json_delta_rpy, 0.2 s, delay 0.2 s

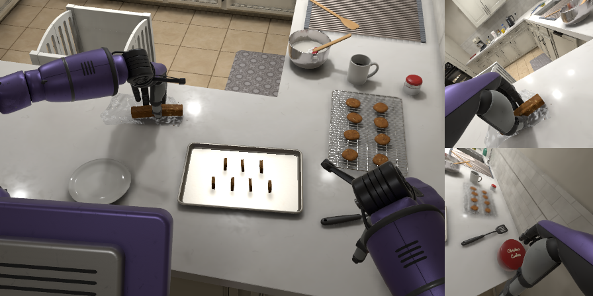R 853 9 249, 0 0 -100, 100 0 0, 168, tips 26 -18 216, 37 182 218, 7 183 219, -22 184 213, -49 181 180. L 704 926 46, 0 0 -100, -55 -83 0, 32, tips 27 -51 217, 36 -110 220, 7 -108 219, -22 -105 213, -48 -107 191. Camera 129 -352 1282, 38 58 -72, 83 -55 0

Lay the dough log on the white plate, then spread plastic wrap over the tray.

{"left": {"position": {"x": -29.6, "y": -17.8, "z": 19.2}, "rotation": {"roll": -0.1, "pitch": 0.0, "yaw": -1.4}, "grip": 0.10}}
